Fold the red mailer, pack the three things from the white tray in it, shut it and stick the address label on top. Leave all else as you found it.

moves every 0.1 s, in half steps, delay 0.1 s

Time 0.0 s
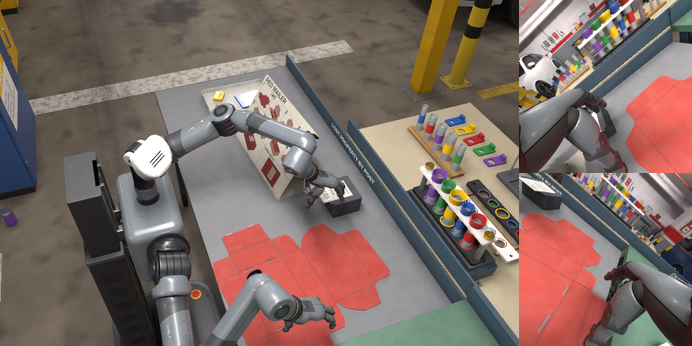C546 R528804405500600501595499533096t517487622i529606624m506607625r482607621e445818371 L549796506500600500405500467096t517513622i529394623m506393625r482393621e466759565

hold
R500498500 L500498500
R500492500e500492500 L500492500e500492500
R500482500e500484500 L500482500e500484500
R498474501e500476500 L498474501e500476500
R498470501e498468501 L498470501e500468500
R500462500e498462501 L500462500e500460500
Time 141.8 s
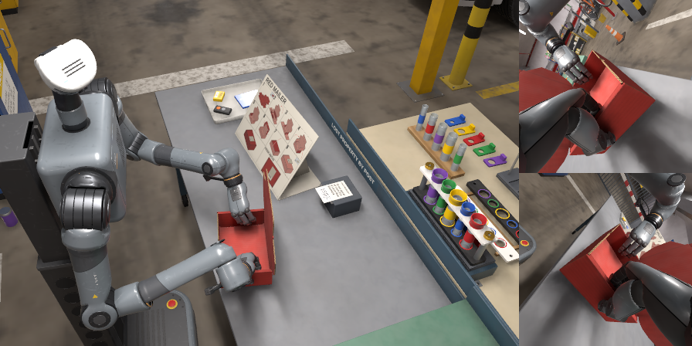C546 R487813445534594504488500599005t517541623i525562625m506562624r486562621e391779400 L480815502534594504488500599004t517470623i524449624m506449626r487449622e381780556

R473468492498490501500 L453466494498488501500e455504489
R474466494498490501500 L452468492500488500500e453504485
R474466494500490500500 L452468492500490500500e455502489
R471466493500492500500 L452466492500490500500
R474468494500492500500 L455468493500490500500
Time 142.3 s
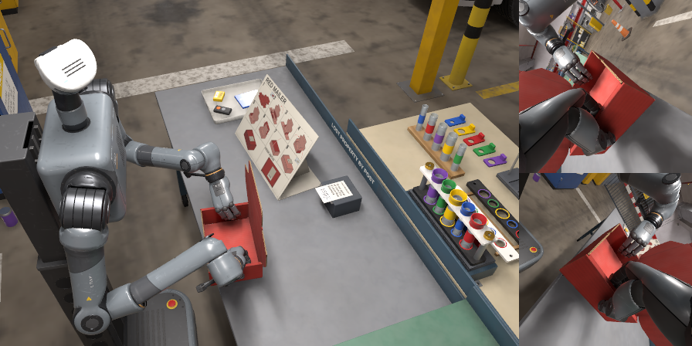C546 R480804444534594507479500598005t517541623i525562625m506562624r486562621e388777396 L467806501534594507480500598004t517470623i524449624m506449626r487449622e369780554

R484478495500494500500 L470480496501492502500
L488492500
R499498498
Lm500510495
hold
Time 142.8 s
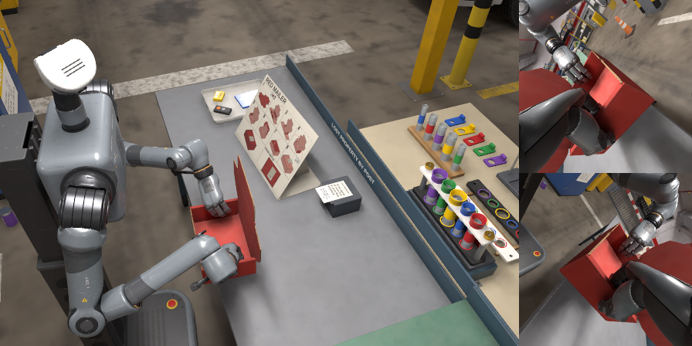C546 R477800443534594509475500597004t517541623i525562625m506562624r486562621e388776395 L462802500533594508476500597004t517470623i524449624m506449626r487449622e366780553

B500500503
B500500508
B500500516
B500500524
B500500531
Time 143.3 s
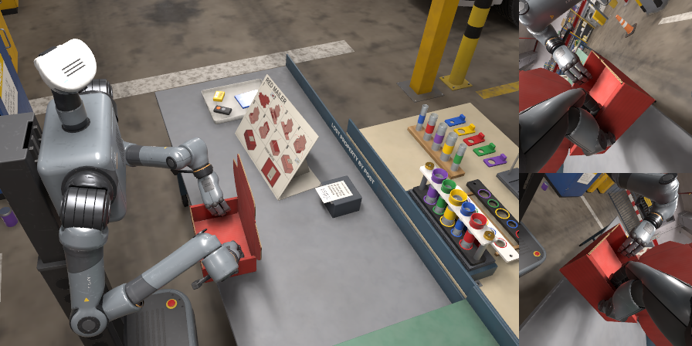C546 R478800446533594510472500596004t517541623i525562625m506562624r486562621e391776396 L461802502533594509473500596004t517470623i524449624m506449626r487449622e363780553

R500500500 L500500504 B500500537
B500500543
R502500499500500500500 B500500548
R502500499 B500500553
B500500558
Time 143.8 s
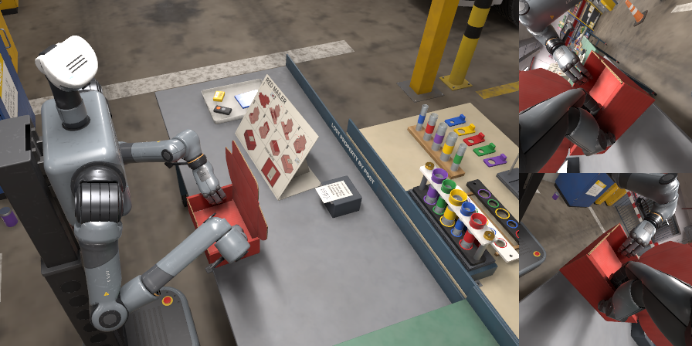C546 R481800464531594515457500590004t517541623i525562625m506562624r486562621e404777401 L456802517531594514458500591004t517470623i524449624m506449626r487449622e350780551

L499500503 B500500564
R500500500 B500500569
B500500573
B500500576
L499500503t502482495m500510494r501507497 B500500580
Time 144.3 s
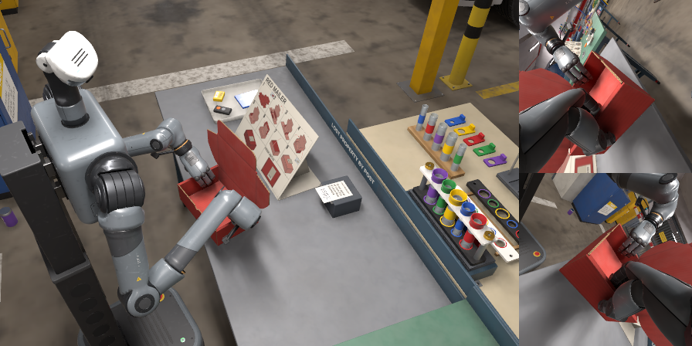C546 R480800493527594522436500577004t517541623i525562625m506562624r486562621e422777412 L443802537526594522437500577004t517470623i524449624m506449626r487449622e331780544

B500500582
B500500583
B500500585
B500500586
B500500584
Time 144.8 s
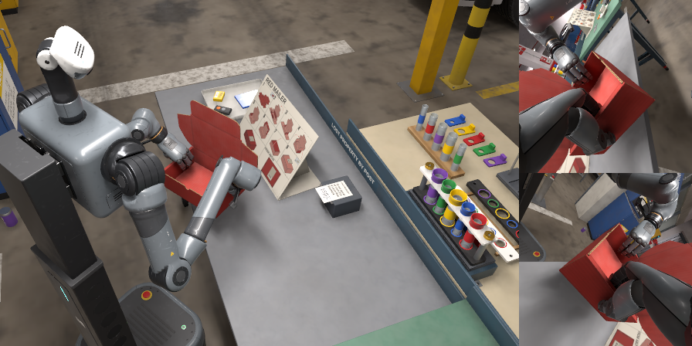C546 R470800527518594529416500554004t517541623i525562625m506562624r486562621e439777432 L420802557518594529416500554004t517470623i524449624m506449625r487449622e312780529

Rt503515494i499488495m500496499r500496499 B500500585
B500500584
B500500582
B500500579
B500500576
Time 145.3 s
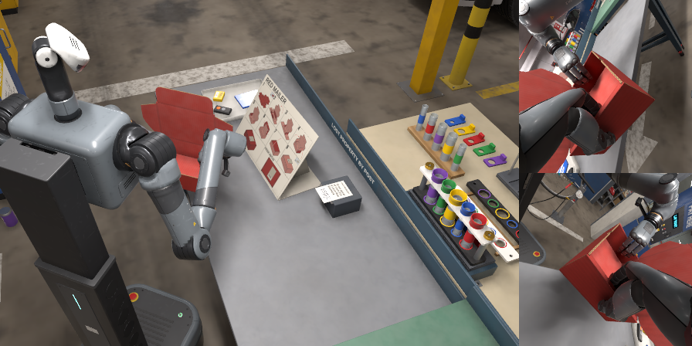C546 R449800555508594533403500525005t517541623i525562625m506562624r486562621e449777456 L392802569509594533403500526004t517470623i524449624m506449625r487449622e298780509

B500500573
B500500569
B500500564
B500500560
B500500554
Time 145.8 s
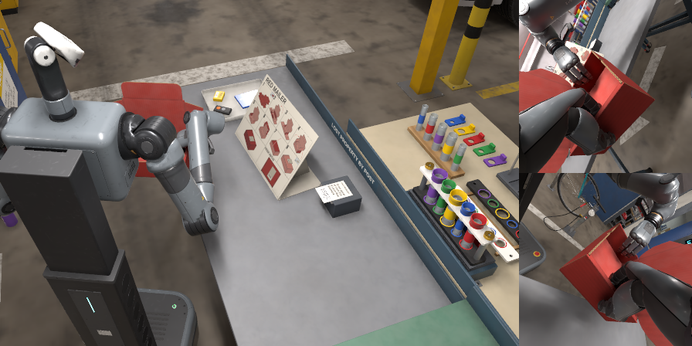C546 R425800574500594535400500499005t517541623i525562625m506562624r486562621e451777477 L367802572500594534400500500004t517470623i524449624m506449625r487449622e292780490

B500500548
B500500542
R504500500 B500500536
B500500529
B500500523
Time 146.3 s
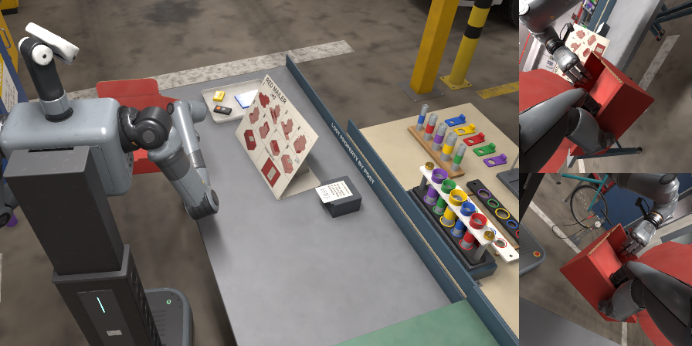C546 R409800582494594534402500482005t517541623i525562625m506562624r486562621e450777490 L351802571494594533401500483004t517470623i524449624m506449625r487449622e291780478

R504500500 L501500502t503482495i499507497m500511494r501508496 B500500517
B500500509
B502500502
B507500500
R503500501 B516500499
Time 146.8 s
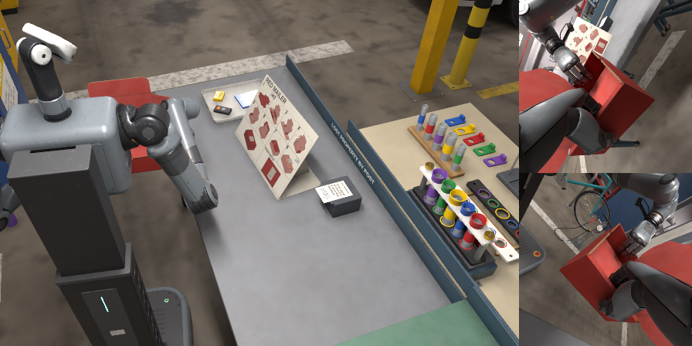C546 R404800584492594534402500478005t517541623i525562625m506562624r486562621e450776494 L347802570493594533402500479004t517470624i524449624m506449625r487449622e291780477

B525500499
B534500499
B543500500
Rt502514495i499488496m500496498r500495498 B550500500
L497502504 B556500500
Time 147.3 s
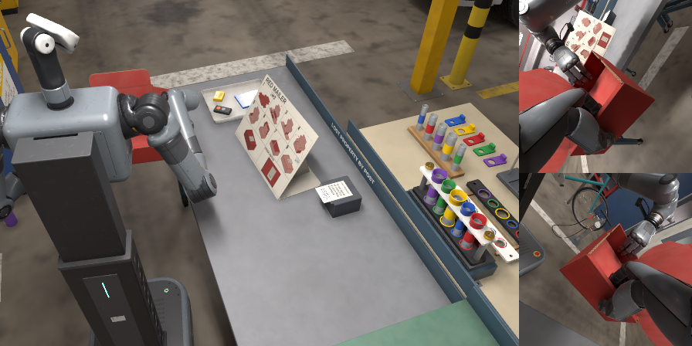C546 R402800601492594534402500478005t517541623i525562625m506562624r486562621e447776513 L345802588493594533402500479004t517470624i524449624m506449625r487449622e288780497

B560500499
B564500499
B567500499
B569500499
B569500499
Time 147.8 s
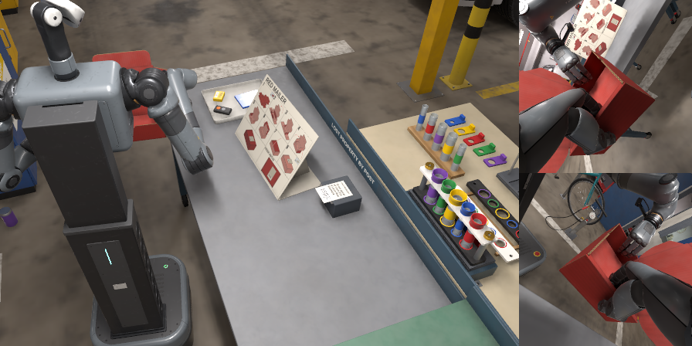C546 R396800635493594534402500479005t517541623i525561625m506562624r486561621e441776548 L340802622493594533402500480004t517470624i524449624m506449625r487449622e282780532

B568500500
B566500500
B562500500
B557500499
B551500499
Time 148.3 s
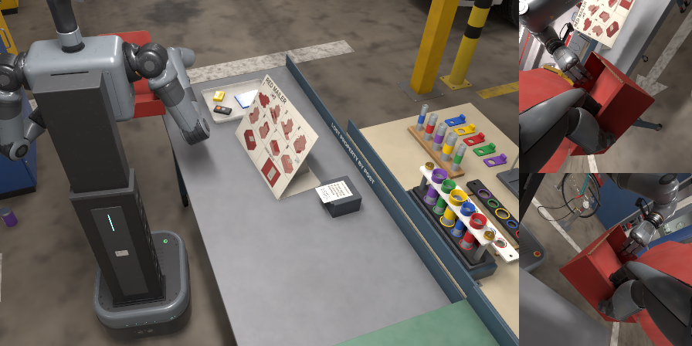C546 R391800670493594534402500479005t517541623i525561625m506562624r486561621e436776582 L334802657493594533402500480004t517470624i524449624m506449625r487449622e277780566

B544500499
B536500500
B527500500
B518500500
B509500500
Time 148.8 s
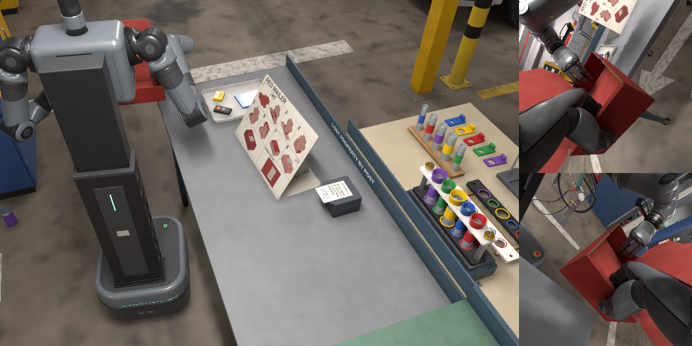C546 R388801690493594534402500479005t517541623i525561625m506562624r486561621e433776599 L331802678493594533402500480004t517470624i524449624m506449625r487449622e274780584

B502500498
B499500493
B499500485
B500500478
R504502503 Lt502482495i500506498 B500500472
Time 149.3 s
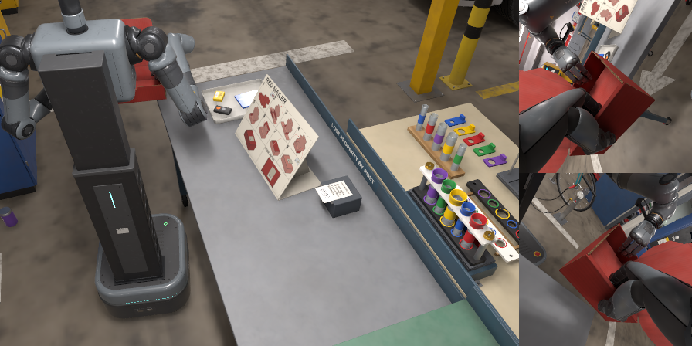C546 R391800689494594534402500482005t517541623i525561625m506562624r486561621e434776597 L334802678494594533402500483004t517470624i524449624m506449625r487449622e274780587

B500500466
R503500498 L500500500 B500500459
R505498497500502500500 B500500454
B500500449
B500500444
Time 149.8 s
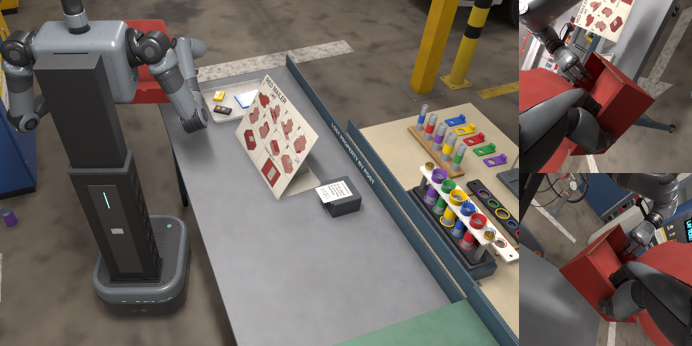C546 R406800683499594535400500496005t517541623i525562625m506562624r486561621e435776583 L348802680499594534400500497004t517470624i524449624m506449625r487449622e276780599

B500500439
B500500434
L498500501502500499500 B500500430
B500500426
L499500503 B500500424
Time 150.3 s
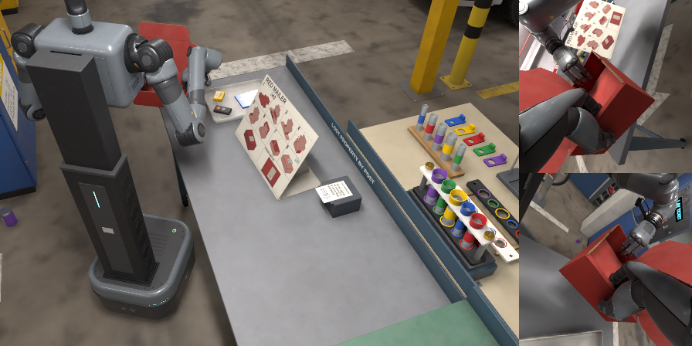C546 R429800666507594534402500521005t517541623i525562625m506562624r486561621e432776563 L372802678508594533402500522004t517470624i524449624m506449625r487449622e282780618

L499500503 B500500420
B500500417
R503500496 B500500415
R503500496 B500500416
B500500415
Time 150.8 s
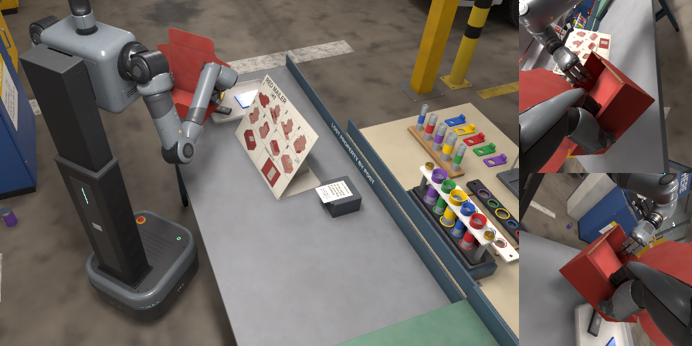C546 R450800639517594530413500549005t517541623i525562625m506562624r486561621e422776539 L399802667517594530414500550004t517470624i524449624m506449625r487449622e295780637

B500500413
B500500415
B500500415
B500500417
B500500418
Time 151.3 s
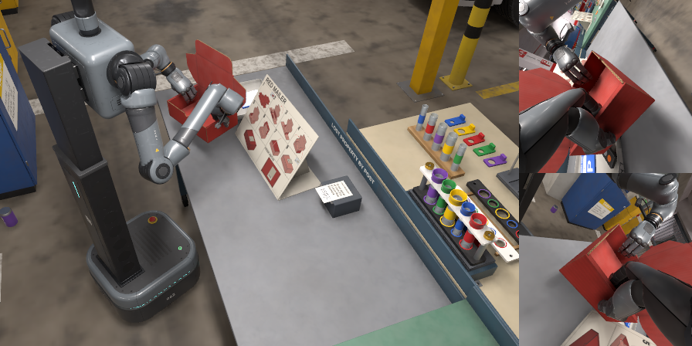C546 R463800605526594523433500574005t517541623i525562625m506562624r486561621e404776519 L423802648526594523434500575004t517470624i524449624m506449625r487449622e315780652

B500500421
B500500424
B500500428
B500500433
R500500500 B500500436
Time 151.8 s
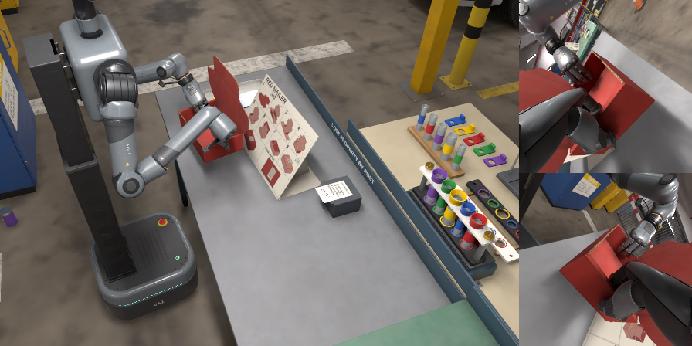C546 R464800573531594515456500590005t517541623i525562625m506562624r486561621e384776507 L438802625531594515458500591004t517470624i524449624m506449625r487449622e336780659

B500500441
B500500447
B500500452
L500500504500498500500 B500500458
B500500463
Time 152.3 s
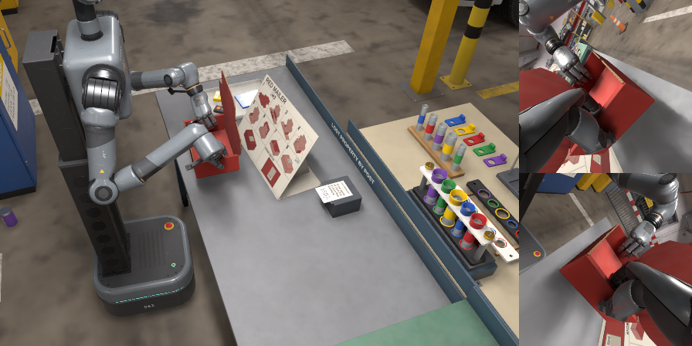C546 R460800550534594508476500597005t517541623i525562625m506562624r486561621e369776502 L445802606533594508477500597004t517470624i524449624m506449625r487449622e351780661

B500500470
R502500499 Lt501483494 B500500477
B500500483
R500500500 B500500489
R500500500
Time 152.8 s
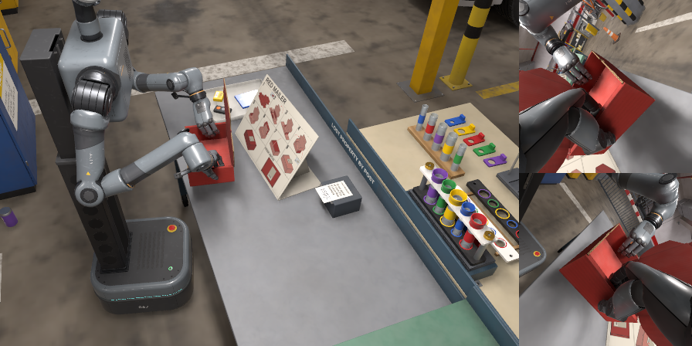C546 R456800540534594505485500599005t517541623i525562625m506562624r486561621e362776501 L447802597534594505486500599004t517470623i524449624m506449625r487449622e357780661

L500500504
hold
hold
hold
R514524483500498500500 L511524482
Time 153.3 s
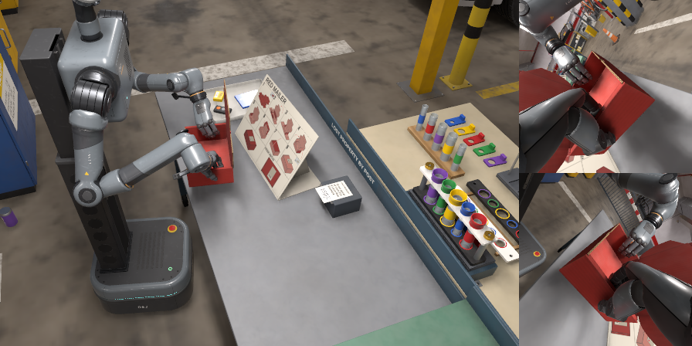C546 R456800540534594505486500599005t517541623i525562625m506562624r486561621e362776501 L447802597534594505487500599004t517470623i524449624m506449625r487449622e357780661

R528548468500496500500 L521548468500496500500
R535560460500496500500 L528558459
R534560458 L529560458500496500500
R531556462500498500500 L524556461499496498500
R526552469500496500500 L521552468499494498500
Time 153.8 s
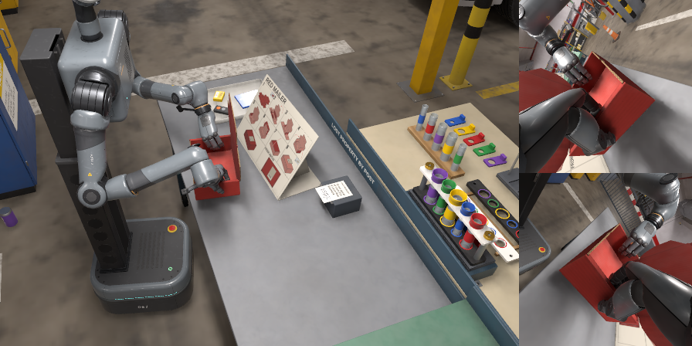C546 R463813531534594506483500598005t517540623i525561625m506562624r486561620e368776499 L453815589533594506484499599004t517470623i524449624m506450625r487450622e362782655

R519546476e518502504 L514548476e506504474
R509540483 L510542485e503504480
R502534492 L505536493
R501528497t502511496i499491497m500497499r500497499 L503530498t501487496i500504498m500508495r500506497
R500516500t501504499i500497499m500499500r500499500 L501518502t500495499i500501499m500503498r500502499
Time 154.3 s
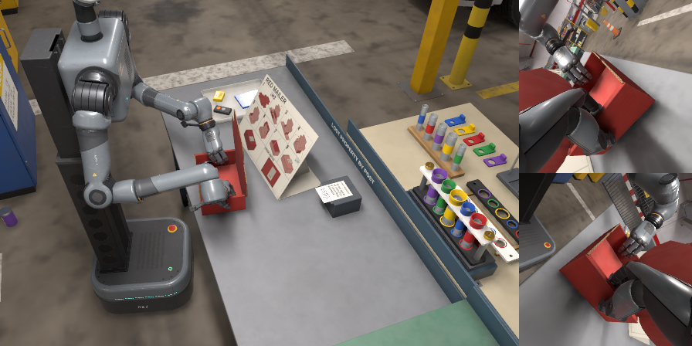C546 R467825527534594507481500598005t517540623i525561625m506562624r486561620e371777499 L455826584533594506482500598004t517470623i524449624m506450625r487450622e363783651

R500504500t500499500i500501500m500501500r500501500 Lt500501500i500499500m500499500r500499500
R499502498t500499500i500501500r500501500 L503500501t500501500i500498500m500499500
R501500497t500498500i500502500m500502500r500502500 Lt500502500i500498500m500498500r500498500
Rt500498500i500502500m500503500r500502500 L503498501500498500500t500502500i500498500m500498500r500498500
R500496500t500492500i501505500m500506500r499506500 Lt500505500i501493501m500493500r499491501
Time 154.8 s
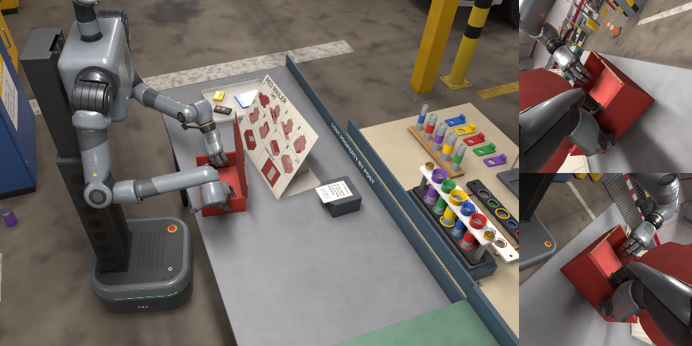C546 R467825527534594507481500598009t517538623i525564625m506564624r486563621e371777499 L456828584534594506482500598009t517473623i524447624m506447626r487447622e363783651

R497490499499500498500t500487500i501510499m500510500r499509500 Lt500509500i501486501m500483499r498482499
R496480497500500496500t500493500i500503499m500502500r500502500 Lt500499500i501494500m500492499r499491499
R489456497501500490500t500492500i500504500m500505500r500505500 L501500497t500502500i501492500m500492499r499492499
R484434495504502486500t500490500i501507500m500508500r499508500 L499500494501500502500t500506500i501491500m500492500r499493499e512498509
R484432493506506490500t500484500i501513500m500515500r499513500 L498498492502500503500t500513500i501485500m500486500r499489500e519496513
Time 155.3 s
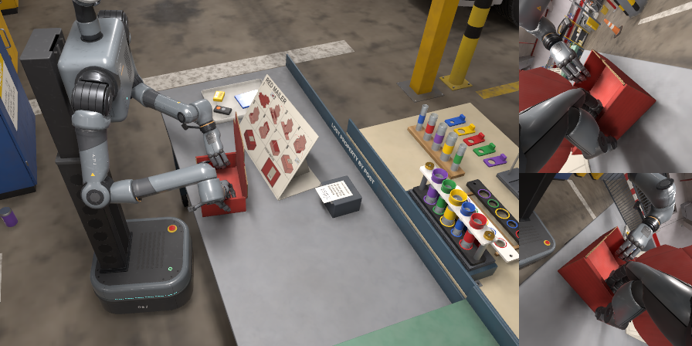C546 R466818526539592507481500598028t517527623i526571624m506572624r485571621e365776498 L456827584533594507481500598026t517477624i525435624m506434624r486433621e364783651

R490442487505512497500t500483500i501514500m500515500r499514500 L497500495502500503500t500517500i502483500m500483500r499488500e518498511
R501464481507520508500i501508500m500509500r499509500 L499502494504500503500t500518500i502482500m500482500r499485500e513500502
R508482477508526518500t500494500m500502500r500504500 L499502494504500503500t500512500r499486500
R510490474507528524500m500498500 L500500491502500503500t500505500
R510490474507528524500 L500500491502500503500t500499500
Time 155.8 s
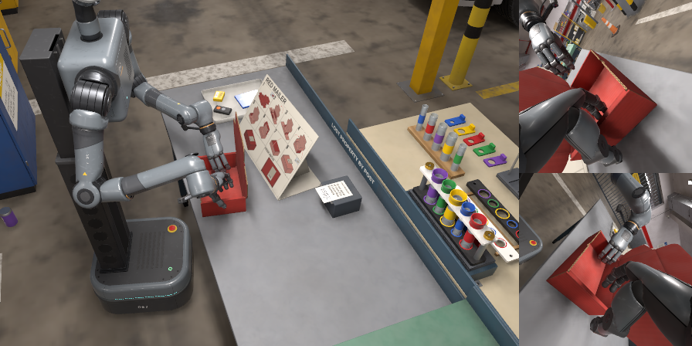C546 R464807521535594506498494600061t517509623i527585624m506587624r484585621e365776498 L455828582531595509481496598071t516499624i527412625m506411625r484413621e367782652

R510492474507530524500 L498500492502500503500
R510492474507530524500 L498500492502500503500
R509490472507530524500 L498500492504500503500t500499500e511500499
R509490472506528522500 L498500492504500503500e515498506
R509492472506528522500 L498500492502500503500e517496509
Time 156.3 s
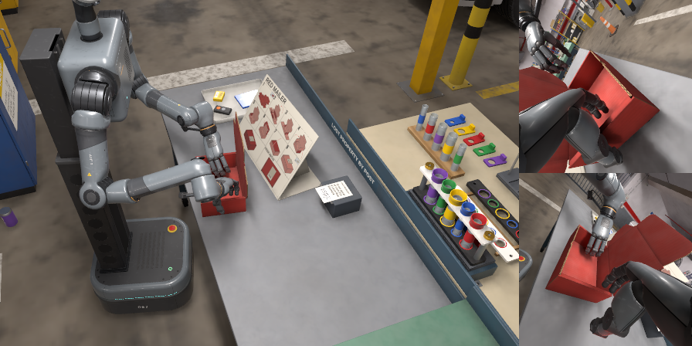C546 R467805514514599506528490596060t517508623i527585624m506585624r484585621e370776497 L455828580528595512481493598070t517497624i527411625m506410625r484410621e370782651

R510492474507528524500 L499502494502500503500e518496508
R510492474507530524500 L500510496e511498503
R510492474507528521500 L500518496501500502500e503500498
R511494475509528520500 L498526497e501502497
R515494478509528520500 L499534498
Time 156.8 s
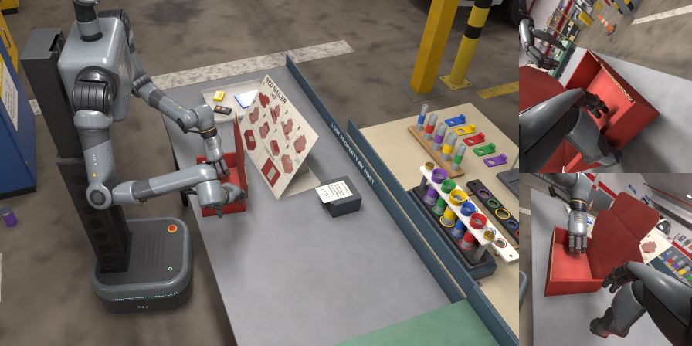C546 R469803507495599512554493584060t517508623i527585624m506585624r484585621e376775496 L454830578526596513482491598071t516498624i527411625m506410625r484410621e372782652

R518496479511530519500 L500526500t501498500
R521498481514530517500 L499522503
R523500485516528516500 L501522502i500498500
R526500485517528514500e523504512 Lt501498501
R528500489519530513500 Li500497501
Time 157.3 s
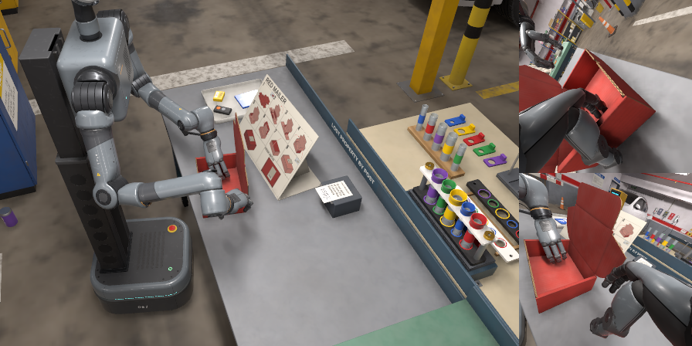C546 R473801502484595527575494566060t517508623i527585624m506585624r484585621e382775498 L454832578526596511482494598070t516498623i527412624m506410625r484410621e372782652

R530500492518530511500 Lt501497501i500496501
R534502495519528510500
R534504495521528509500 Lt502496500i500496500
R536504496522530506500 Lt501497500i500499500m500501500r500504500
R535504497522532506500 Lt500494500i500502500m500502500r501506500
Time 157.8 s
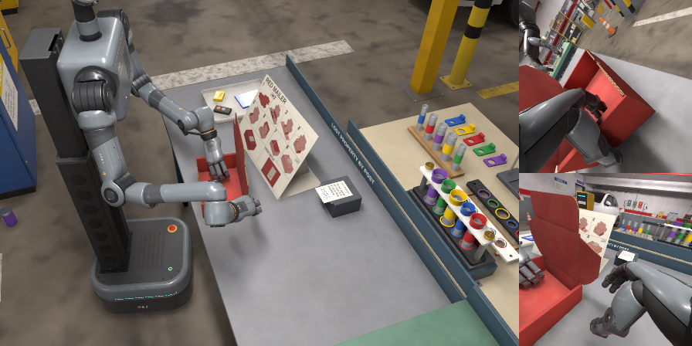C546 R481801502485586549591492541060t517508623i527585624m506585624r484585621e387776502 L454831578526596510482494598069t517496624i527412625m506410625r484410621e372782652

R535504497523530508500 Li500502500
R533504497523530508500 Lt500496501
R534504499520530507500 Lt500499501i500501500
R533504497520530507500 Lt501500501m500499500
R533504497522530506500 Lt501500500i500500501
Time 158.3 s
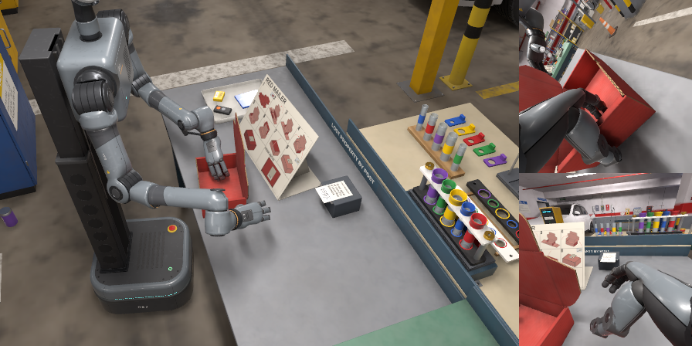C546 R490800502497573568599493512060t517508623i527585624m506585624r484585621e390778507 L454832578526596510482494598068t516496624i527412625m506412625r484416621e372782652

R533504497523530508500 Lt501500500i500499500
R534504499523530508500
R532504500520528507500 Li500499500
R521504500512518505500e498502508
Lt501499500
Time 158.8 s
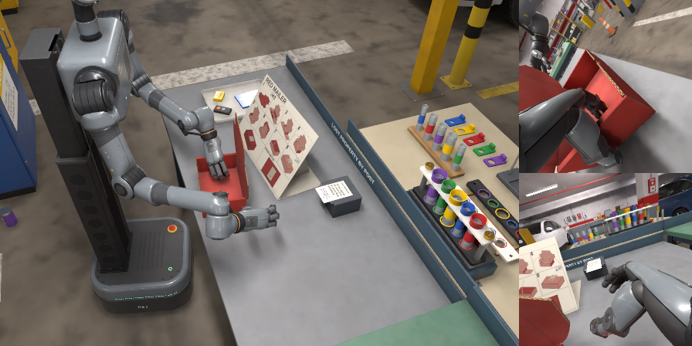C546 R498800503512558581599500485060t517508623i527585624m506585624r484585621e391779512 L454832578526596511482494598070t516498623i527412625m506411625r484416621e372782652

hold
hold
R504502500 L500522504
hold
R507502517e493502499 Lm500499500
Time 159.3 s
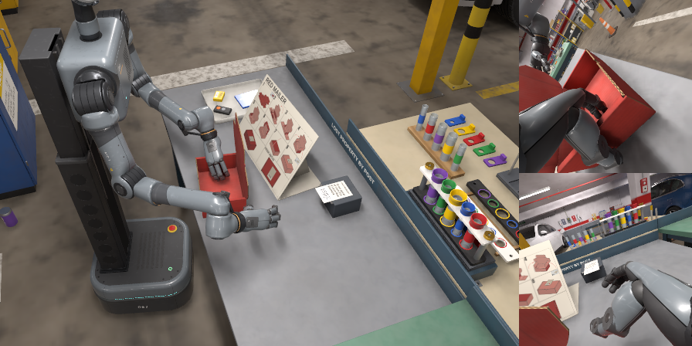C546 R498800502513558581599500484060t517508623i527585624m506585624r484585621e391779512 L454832578526596510482494598070t517499623i527413625m506411625r484416621e372782652

R510504547e480506502
R507504565e471508505 Li500498500
R493504566e461508504
R476502555502500499500e449506499
R455502539e434504493 L499522503507498501500
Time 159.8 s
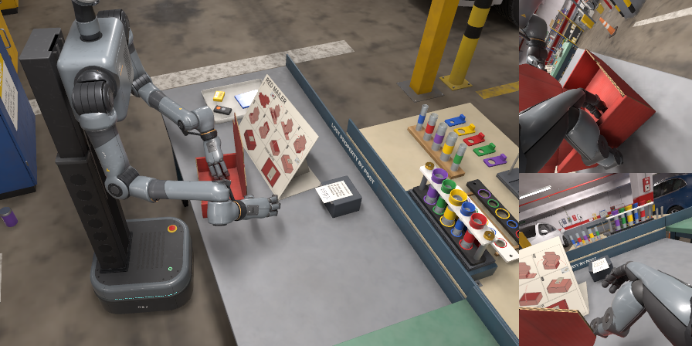C546 R497800517513558581599500484060t516509623i527585624m506585624r484585621e382781512 L454832578526596510482494598071t517499623i527413625m506410625r484416621e372782652

R442502528e432504497
R441502526500496500500e432498490
R452502534500488500500t501497500e450492480
R469502543503480501500t502495500e479494482
R484502548503476501500t502502500i499494500m500495500r501494500
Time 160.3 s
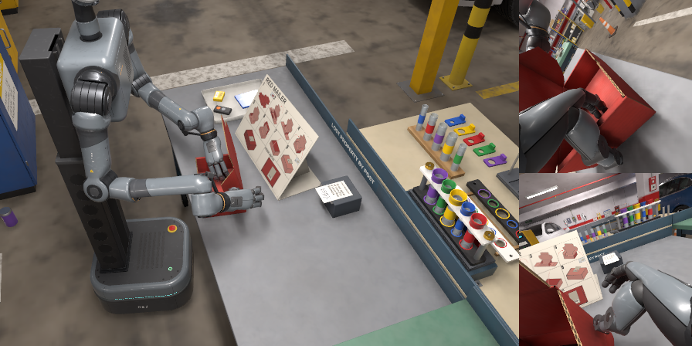C546 R483801525507558581600499492052t514517623i527585624m506585624r484585621e368780509 L454832578526596510482494598071t516499623i527413624m506410625r484416621e372782652

R491502549501476502500t503502501i499488501m500489501r501489500
R495502535501480502500t502509500i499488500m500488500r501488500
R497502523501482502500t501503500i499490500m500489500r501490500 Lt500499501
R498502517500484500500t501502500m500495500r500495500
R497502515500486500500i500498500m500501500r500495500
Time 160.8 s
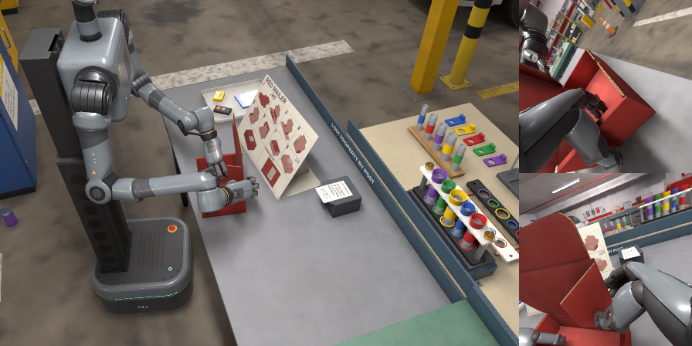C546 R480801534491557581599500511034t515520623i526571625m506571624r485571621e371779506 L454832578526596510482494598073t516500623i527412624m506410625r484416621e372782652

R499502514500490500500t502504500i500499500m500502500 Lt501496501i500499501
R501502513500492500500t502506499i500497499m500499499r500497500 Lt501492501i500502501m500501500
R501502511500494500500r500497500 Lt501491501m500502500
R502502508501496502500t501504500i500497500m500497500r500497500
R504502507t501503500i500498500
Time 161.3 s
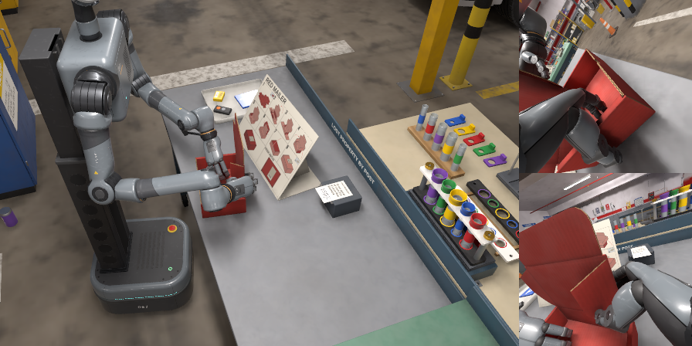C546 R479801538485558580598500518028t516525622i525568624m506571624r486567621e373779505 L454832578526596510482495598067t516496624i527412625m506411625r484416621e372782652

R506502506500498500500t501503500i500498500m500498500 L501522502t501496500
R505502504t501505500i500496500m500497500
R505502504t501506499i500496499r500499500 Lt501499500
R506502506t501507499i500495499m500497500r500499500 Lt501500500i500501500m500499500
R506502506t501508499i500494499m500496500r500498500 Lt501501500
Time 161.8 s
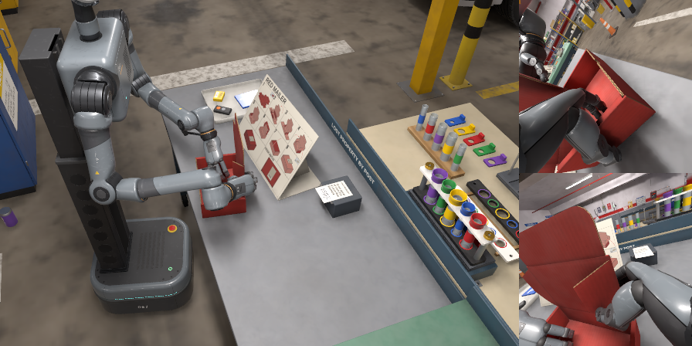C546 R479800539485558580598500519020t516529622i525564624m506567624r486565621e374779506 L454832578526596510482495598067t516495624i527413625m506412625r484416621e372782652

R506502503t502508498m500497499 Lt501501500i500499500
R506502503t502508498i500494499m500496499
R508502502t502509497i499493498m500496499r500498499 Lt501500500m500499500
R508502502t501509498
R507502501 Lt501500500
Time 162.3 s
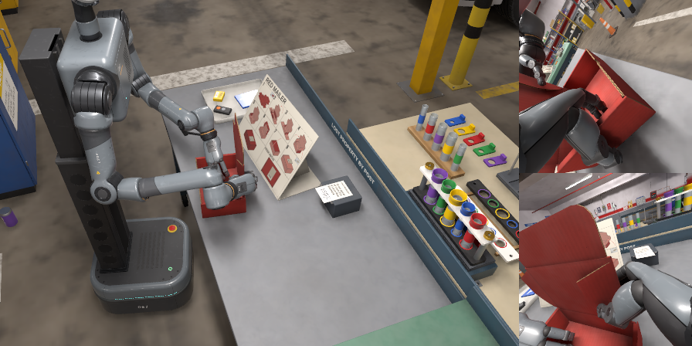C546 R480801540485558580598500519008t517536621i525559623m506561623r486562620e375779506 L454832578526596510482494598070t516498623i527413625m506410625r484416621e372782652

Ri500496499m500499500
Ri500495499m500498500
hold
Rt500506498m500498500
Rt500507498i500495499
Rt500503499i500497499
R503502496t501500500i500500499m500501500
R503504494t500499500i500501500m500502500r500501500
R503504494t500498500i500502500m500503500r500502500
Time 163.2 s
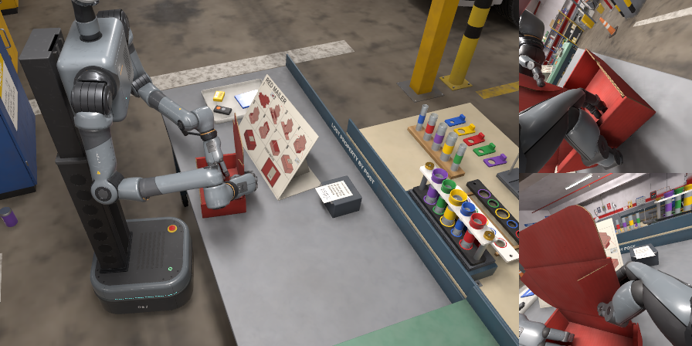C546 R480800540485558580598500519007t517536622i525559623m506559623r486562620e375779506 L454832578526596510482494598070t516498623i527413625m506410625r484416621e372782652

R504502491t500498500i500502500m500503500r500503500
R504502491t500498500i500502500m500503500r500504500
R504502491t500493500i501507500m500507500r500505500
R502502492t500492501i501509501m500507501r500505501
R503502485t500491501i501508501m500506501r500504501
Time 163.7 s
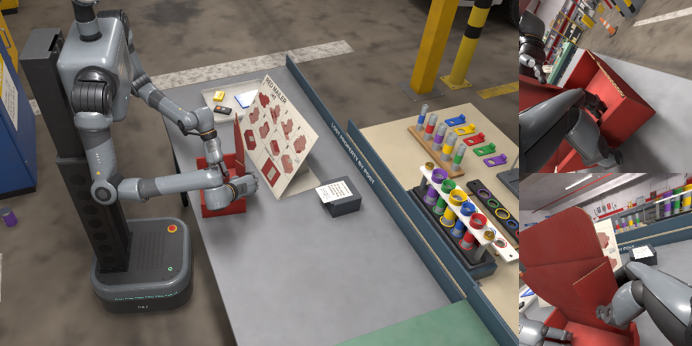C546 R480800538485558580598499519021t517528622i525565624m506566623r486567620e375779505 L454832578526596510482494598070t516498623i527413625m506410625r484416621e372782652

R504504470t500487501i501509501m500509501r499508501
R502504451t500486500i501508500m500509500r499508500
R501502428t500488500m500507500
R501502412t500498500
R500504402t500504500
